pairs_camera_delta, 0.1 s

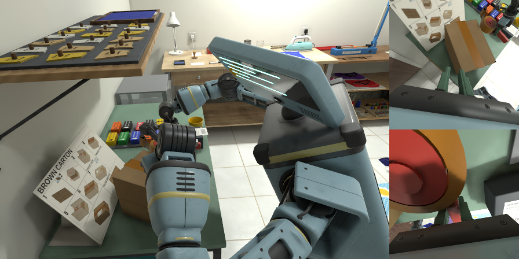R -72 89 1252, 29 85 43, 1 -46 89, 22. L -100 121 701, -30 47 83, 82 -32 47, 20. Base. Camera 802, -4 -86 -51

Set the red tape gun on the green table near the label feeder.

R: position x=-2 y=+35 z=+26 rotation rx=+4.5 ry=-2.7 rz=-3.7 grip=-22 | L: position x=+1 y=+0 z=-1 rotation rx=+0.1 ry=+0.0 rz=+0.0 | base forward=+0 left=+0 turn_left=+0.0
